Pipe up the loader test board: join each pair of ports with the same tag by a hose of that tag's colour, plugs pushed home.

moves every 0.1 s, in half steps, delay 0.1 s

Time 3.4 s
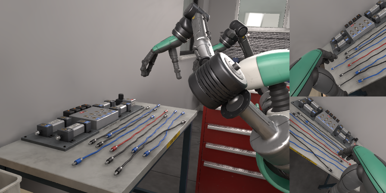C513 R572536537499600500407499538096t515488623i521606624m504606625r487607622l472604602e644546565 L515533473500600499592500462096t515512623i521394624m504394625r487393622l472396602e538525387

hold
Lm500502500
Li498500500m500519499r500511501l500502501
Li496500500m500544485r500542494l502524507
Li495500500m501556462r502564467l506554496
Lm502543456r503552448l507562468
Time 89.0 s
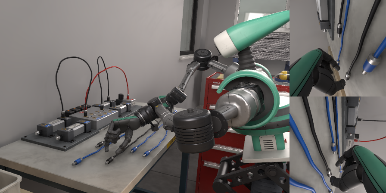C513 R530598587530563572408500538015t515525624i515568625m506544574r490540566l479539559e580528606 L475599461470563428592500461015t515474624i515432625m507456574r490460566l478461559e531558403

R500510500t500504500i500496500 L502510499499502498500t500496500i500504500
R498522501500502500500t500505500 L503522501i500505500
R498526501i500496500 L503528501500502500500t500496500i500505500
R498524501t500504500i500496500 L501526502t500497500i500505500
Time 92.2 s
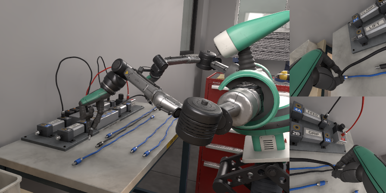C513 R504577587503600503453499588000t515541626i516557627m506545563r490542556l478542551e586529612 L454577463500600496600500497000t516464625i516447626m507456568r490458560l479460554e533551400

R449480494484518529500r500501499e490498491 L459480505533494497500
R446480491484518529500 L455480506532494497500
R444482487486518528500 L454482509532494497500
R441482484486516528500 L455484513533494497500
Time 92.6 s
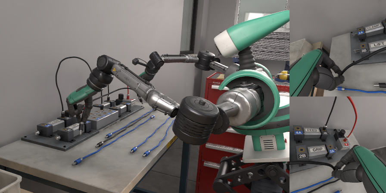C513 R492573585482598492465501594000t515540626i516556627m506545562r490543556l478542551e583529609 L444573466503598521600496501000t516464625i516447626m507456568r490458560l479460554e530552403

R438484472488516527500 L462486518532496497500e488498512
R434486459490518526500e459502461 L468488527529500496500
R431488445493518525500e451500447 L474490535529502496500
R428486435494518522500e445500432 L477494543526504495500
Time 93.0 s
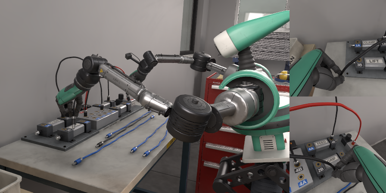C513 R477569576462592488477503597000t515540626i516556627m506545562r490543556l478542551e574530601 L437570472507590542600493501000t516464625i516447626m507456568r490458560l479460554e527552406

R427490431493518520500e443506422 L480500545525504493500
R425488432494516522500e447508416 L480498550526504495500
R429498441497514523500e457512420 L479504546524504500500
R434504452498512527500 L473508544524504505500
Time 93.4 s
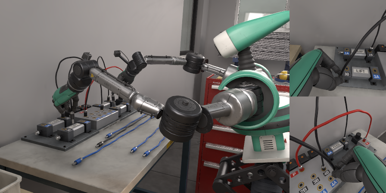C513 R460568562447584490489504599000t515540626i516556627m506545562r490543556l478542551e562532583 L433570483511581558599489495000t516464625i516447626m507456568r490458560l479460554e523554412

R440516471501508528500 L468518538521502508500
R446524491505504526500 L466526532518500512500
R460530502505502522500e488542483 L469528524514500512500
R472528506503500516500e491544495 L476526515511500510500
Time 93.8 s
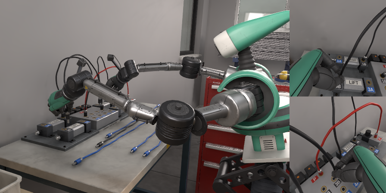C513 R447573559432573495493500600000t515540626i516556627m506545562r490543556l478542551e558539575 L425576491507572569600498493000t516464625i516447626m507456568r490458560l479460554e520559416

R485522504502500510500e495536498 L488520507
R495514504e498522501 L494514502
R501504502
hold
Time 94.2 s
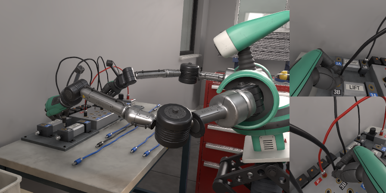C513 R445575560429571496493499600000t515540626i516556627m506545562r490543556l478542551e557544574 L423578492505571570600499493000t516464625i516447626m507456568r490458560l479460554e520561418

L503500501
hold
hold
hold
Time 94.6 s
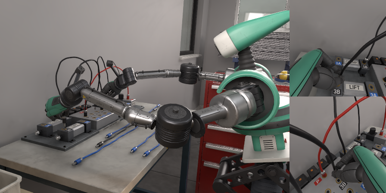C513 R445575560429571496493499600000t515540626i516556627m506545562r490543556l478542551e557544574 L424579492505571570600499493000t516464625i516447626m507456568r490458560l479460554e520561417

hold
hold
hold
hold
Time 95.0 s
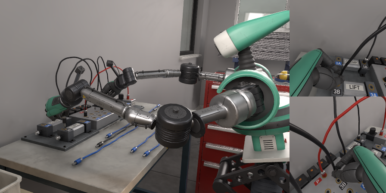C513 R445575560429571496493499600000t515540626i516556627m506545562r490543556l478542551e557544574 L424578492505571570600499493000t516464625i516447626m507456568r490458560l479460554e520561417

R510502498 L496502502
R516506497 L493504503
R513506499 L495504504
R504506500 L501504502
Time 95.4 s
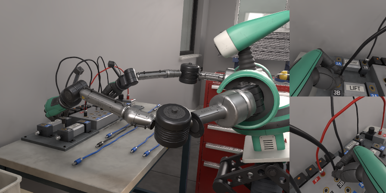C513 R447577559429571496493499600000t515540626i516556627m506545562r490543556l478542551e558544577 L423579493505571570600499493000t516464625i516447626m507456568r490458560l479460554e519561419

R502506499 L502506499
R501506497 L501506497
R500508500 L500508500
R500508500 L500508500
